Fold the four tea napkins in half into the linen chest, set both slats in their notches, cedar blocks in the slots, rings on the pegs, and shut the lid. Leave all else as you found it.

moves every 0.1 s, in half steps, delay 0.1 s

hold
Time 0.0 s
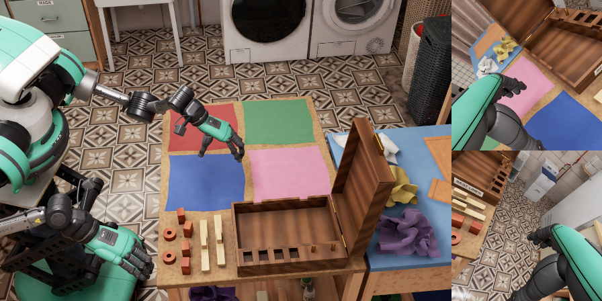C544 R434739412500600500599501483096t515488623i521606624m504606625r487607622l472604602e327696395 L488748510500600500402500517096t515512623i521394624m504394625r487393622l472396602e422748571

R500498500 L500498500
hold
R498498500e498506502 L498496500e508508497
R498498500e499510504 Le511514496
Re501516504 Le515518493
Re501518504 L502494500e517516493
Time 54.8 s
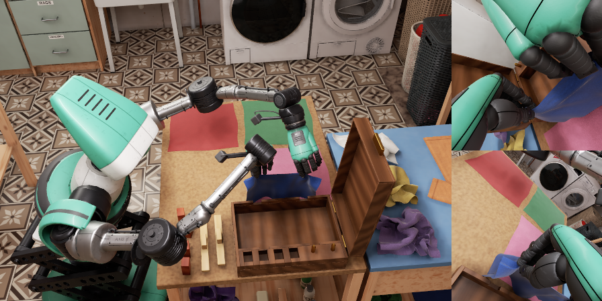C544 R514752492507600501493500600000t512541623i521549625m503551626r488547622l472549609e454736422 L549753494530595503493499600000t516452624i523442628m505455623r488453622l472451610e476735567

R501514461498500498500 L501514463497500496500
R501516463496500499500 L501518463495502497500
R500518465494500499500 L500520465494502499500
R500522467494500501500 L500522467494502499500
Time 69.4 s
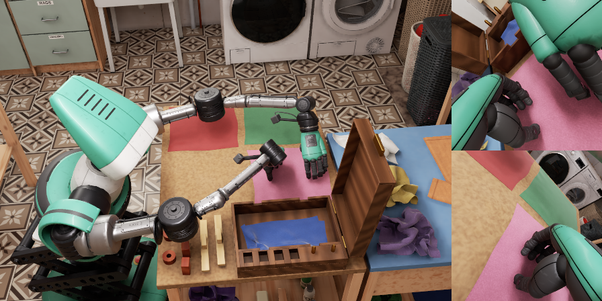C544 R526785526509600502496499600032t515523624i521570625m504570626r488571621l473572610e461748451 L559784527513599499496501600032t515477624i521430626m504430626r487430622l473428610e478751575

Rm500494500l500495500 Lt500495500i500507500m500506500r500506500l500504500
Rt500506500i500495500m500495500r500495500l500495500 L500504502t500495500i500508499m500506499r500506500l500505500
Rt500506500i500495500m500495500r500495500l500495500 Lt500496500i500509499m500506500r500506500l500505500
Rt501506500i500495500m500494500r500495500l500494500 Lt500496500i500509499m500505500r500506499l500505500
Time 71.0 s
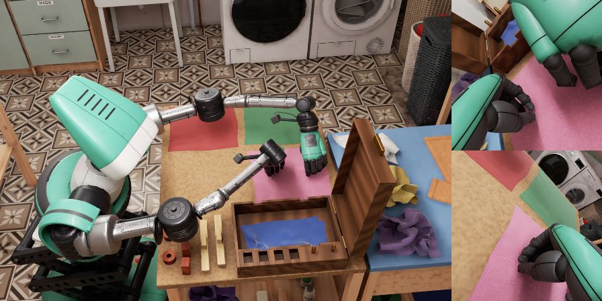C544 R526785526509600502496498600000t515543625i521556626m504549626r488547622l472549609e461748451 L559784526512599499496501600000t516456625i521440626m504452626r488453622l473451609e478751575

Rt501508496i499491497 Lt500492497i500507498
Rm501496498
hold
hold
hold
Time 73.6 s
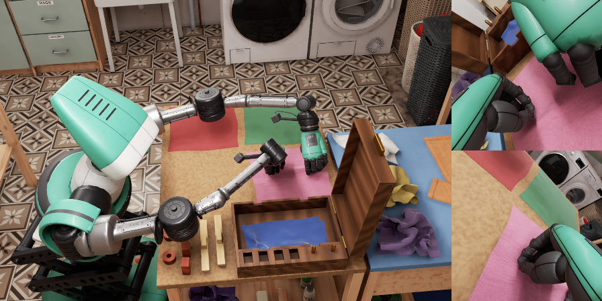C544 R526783526509600501496499600000t514548623i520554626m503545624r488547622l472549609e461748451 L559783527512599500496501600000t517451622i521443625m505455625r488453622l473451609e478750574

R500486500 L500486498
R500490500i503479491 L500488500
R500494500t502514494i504486495m500500498r500504500l501504500 L500494500m499504496r500496500l500496500
Rt501513494
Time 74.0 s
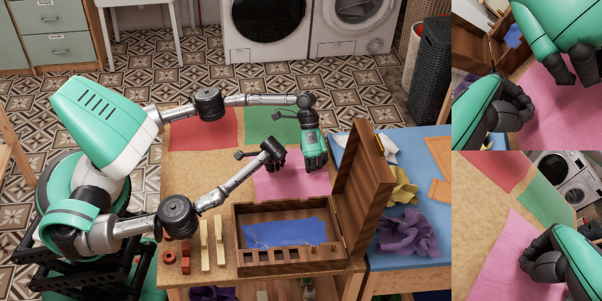C544 R526781526509600501496499600000t516549622i523555626m505546624r488548622l472550609e461747452 L559781527512599500496501600000t516450622i521443625m505455624r488452622l473451609e478749574

Rt501512495 Lt502479488i499515494m500503497
Rt501511494i499488495m500499499 Lt501488493i499510496m500501499
Rt500504497i500492497m499501500 Lt500497497i500505498m500499500
Rt499497500i500496499m499503502 Lt499506501i500501500m499497501
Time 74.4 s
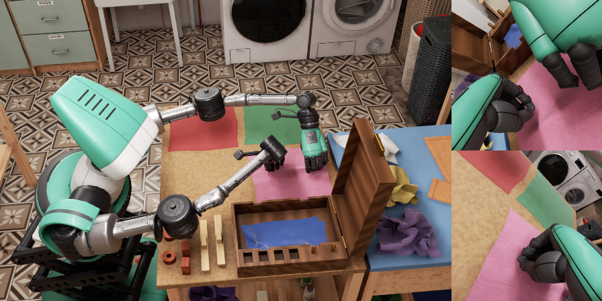C544 R526781526509600501496499600000t516549622i522555626m504547623r488551622l473553609e461747452 L559781527512599500496501600000t516450621i522442625m504454623r488449622l473448609e478749573

Rt499496500i499497499 Li500501500l500499501
Rt499488502i500505501m499509503r499508501l498508502 Lt498513502i500494501m500491502r499492501l498492502
Rt498473503i501520502m498526503r499521502l497517503 L498500500500500502500t498528503i501482501m499474504r499479501l498480502
R500500498500500502500t499471502i500527501m499532501r500532500l499525501 Lt499533502i500478501m499468502r500469500l500472500
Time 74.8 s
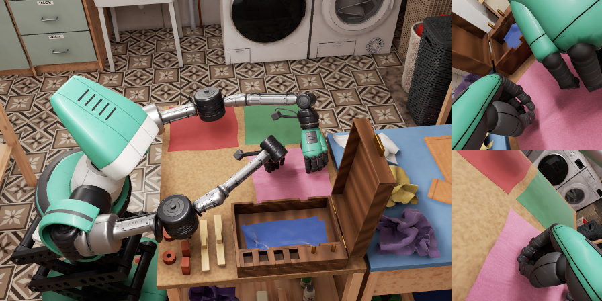C544 R526781526509600501496499600010t515535624i523562627m503558627r487560623l471561611e461747452 L559781527512599500496501600011t515465624i522435626m504442626r487440623l471438611e478749573

Rt500473500i499520499m501523500r501523499l501523499 L498500502498500502500t500528500i499481499m501479499r501477499l501477499
R498502500500500502500i498512498m502513499l502515498 Lt500515499i499489499m501487498
R498502500500500502500m501506499r500504499l502509498 L500502502498500502500m501493499r500495499l501494499
R500500500500500502500l501504499 Ll501497499
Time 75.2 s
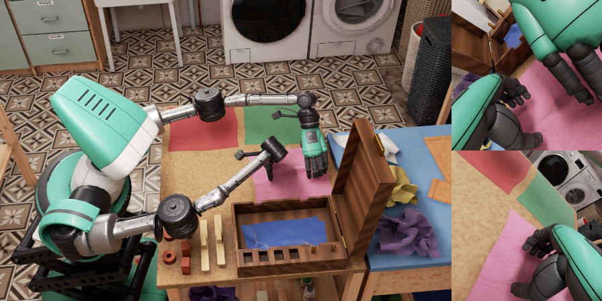C544 R526782526507600502496499600058t514510624i522583626m504582626r488583622l472584610e461747452 L559781527511599499496501600058t515491624i522416626m504419625r488417622l472416610e478749573

R500500500500500502500i500501499 L498500500500500502500
R498500500500500502500t501501500i500500499 L498500502500500502500t501499500i499501499
R498502500501500504500 L498500502500500502500
L498502500499500504500t500499501
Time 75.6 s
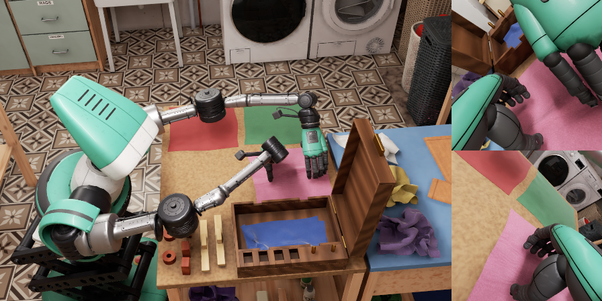C544 R526782526505600502496498600061t515509624i521585625m504585626r487584622l472587609e461747454 L559781527509600499496502600060t515491624i521416625m504416625r487415621l473413609e479749572

L498502502
R500500498500500502500
L498500502500500502500
R498502500500500502500
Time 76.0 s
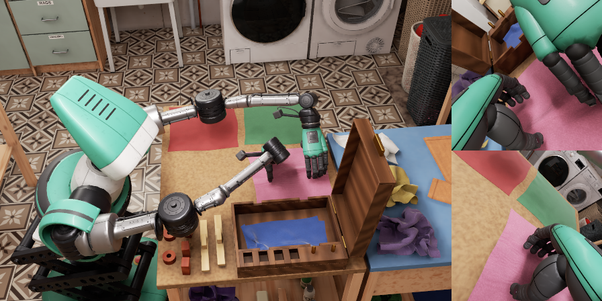C544 R526782526504600502496498600060t515509624i521585625m504585626r487584622l473587609e461748455 L559782528507600498496502600059t515491625i521416625m504416625r487415621l473413609e479749570

R498502500500500502500 L498500500500500502500
R500500500500500502500 L498500502
R500500500500500502500 L498502502498500502500
R498508500 L498508500
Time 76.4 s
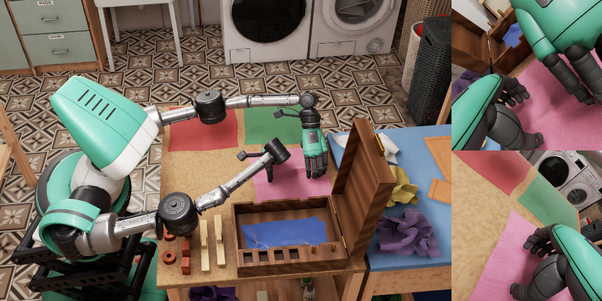C544 R526782526502600503496497600060t515509624i521585625m504585626r487584622l472587609e461748455 L559782528506600498496502600059t515491625i521416625m504416625r487415621l473413609e479749570

R498516500 L500514498
R500512498 L500510500
hold
hold
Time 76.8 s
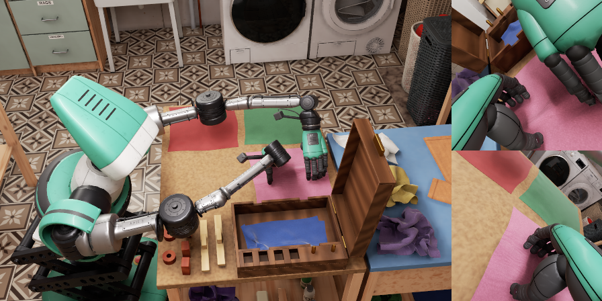C544 R526785526502600503496497600060t515509624i521585625m504585626r487584622l473587609e461749455 L559784528505600498496503600059t515491625i521416625m504416625r487415621l473413609e479751570

hold
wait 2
R500504500 L500504500
R500506500 L500506500
hold
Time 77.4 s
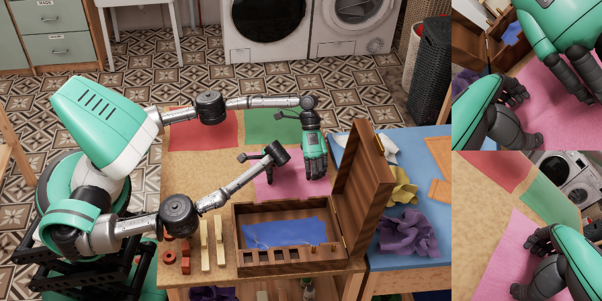C544 R526785526502600503496497600060t515509624i521585625m504585626r487584622l473587609e461749455 L559784528505600498496503600059t515491625i521416625m504416625r487415621l473413609e479751570

hold
hold
R500504502498500500500 L500502500502500500500
R500504502496500501500t500500501 Lt501500499
R500504500496500501500
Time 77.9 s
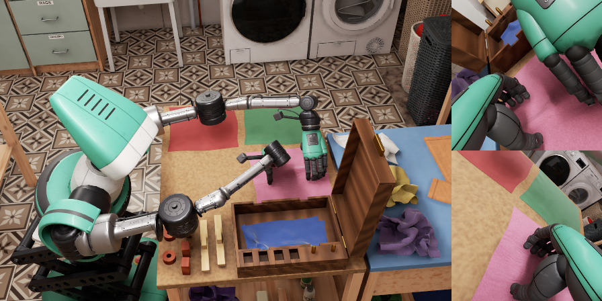C544 R526785526502600502496498600060t515509624i521585625m504585626r487584622l473587609e461749455 L558784528505600499496502600060t514491625i521416625m504415625r487415621l473413609e479751570

L500502500500500500500
Rm501500500
Ri500499500 Lt501500501i501500501
R500504500t500501500i500497500m501497500r500497500l500497500 Lt500496501i501504501m500503501r500503500l500503500
Rt500507500i500491500m500492500r500492500l500491500 Lt500494500i500506500m500508500r500509500l500508500
